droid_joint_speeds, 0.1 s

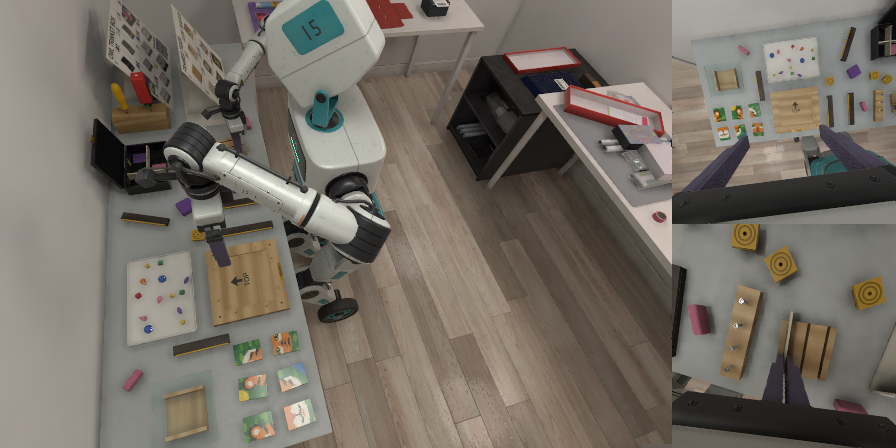R joints 89 85 -104 135 -98 76 43, 295 -316 28, -1 7 -100, 12 -99 -7, 4. L joints -18 141 49 87 139 -107 35, 379 275 425, 0 0 -100, 0 -100 0, 128. Torso joints 307. Base. Camera 320 694 1121, -23 -47 -85, -95 29 10

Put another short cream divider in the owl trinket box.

[0.02, 0.01, 0.02, 0.01, 0.03, 0.03, 0.00, 1.00, 0.00, 0.00, 0.00, 0.00, 0.00, 0.00, 0.00, 0.00, 0.000, 0.000, 0.000, 0.00]
